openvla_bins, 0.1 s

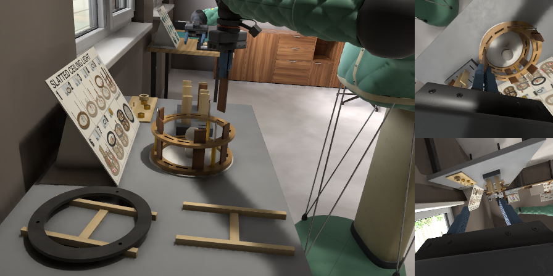R -64 -452 1704, -12 75 -65, 99 10 -6, 66. L 50 -189 1055, -7 91 40, -75 21 -62, 4. Camera 1259, 8 -91 -41

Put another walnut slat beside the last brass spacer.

128 128 128 128 128 128 154 128 131 130 128 128 128 0
